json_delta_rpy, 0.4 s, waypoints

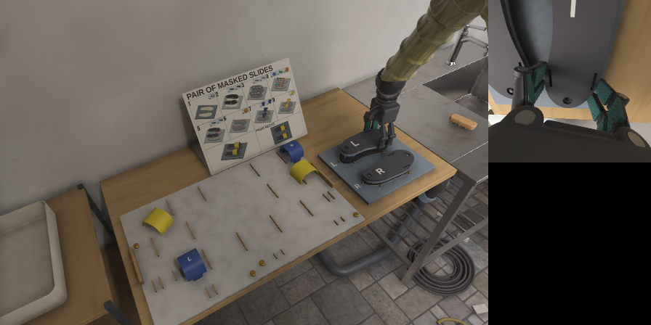R 366 -845 62, -4 -3 -100, 63 -77 0, 81. Base. Camera 392 133 853, 33 -62 -71, -91 -41 -7

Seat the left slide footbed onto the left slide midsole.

{"arm": {"position": {"x": -0.2, "y": 2.5, "z": 5.4}, "grip": 0.68}, "base": {"forward": 0.0, "left": 0.1, "turn_left": 0.0}}
